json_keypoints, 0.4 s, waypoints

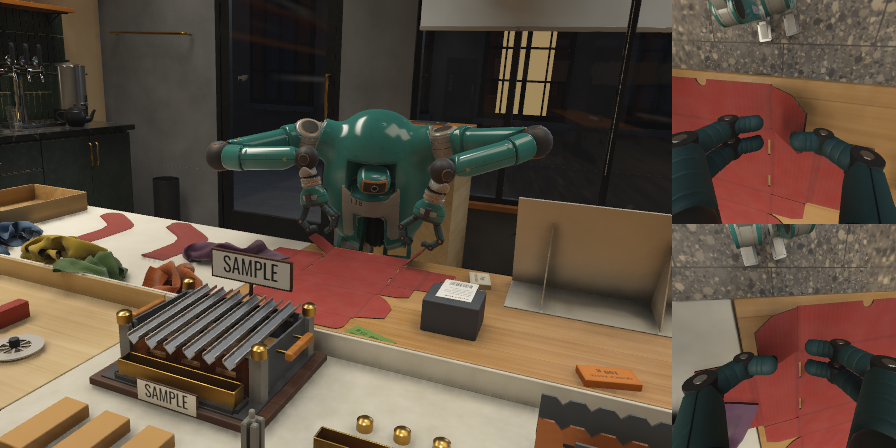R 356 -122 55, 3 22 -98, 19 96 22, 26, tips 0 -15 122, 12 28 130, -12 28 130. L 412 180 56, -5 -22 -98, 19 96 -22, 25, tips 0 14 121, 12 -28 131, -12 -28 131. Base. Camera 1936 220 530, -95 -18 -26, -19 98 4
{"right": {"points": [352.3, -147.8, 172.4, 352.1, -143.8, 50.3, 360.7, -100.0, 60.3], "thumb": [0.0, -14.8, 121.6], "index": [11.5, 28.1, 130.4], "middle": [-11.5, 28.1, 130.4]}, "left": {"points": [417.7, 205.4, 172.6, 416.1, 201.1, 50.6, 407.5, 158.0, 60.5], "thumb": [0.0, 14.3, 121.1], "index": [11.5, -27.9, 130.8], "middle": [-11.5, -27.9, 130.8]}, "base": [0.0, 0.0, 0.000]}

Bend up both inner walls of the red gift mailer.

{"right": {"points": [354.5, -203.5, 173.3, 352.9, -209.7, 49.9, 364.0, -153.0, 60.9], "thumb": [0.0, -28.3, 128.9], "index": [11.5, 27.8, 130.5], "middle": [-11.5, 27.8, 130.5]}, "left": {"points": [468.6, 253.7, 173.0, 469.7, 259.3, 49.6, 458.5, 203.2, 60.8], "thumb": [0.0, 28.0, 129.4], "index": [11.5, -28.1, 131.0], "middle": [-11.5, -28.1, 131.0]}, "base": [0.0, 0.2, 0.000]}
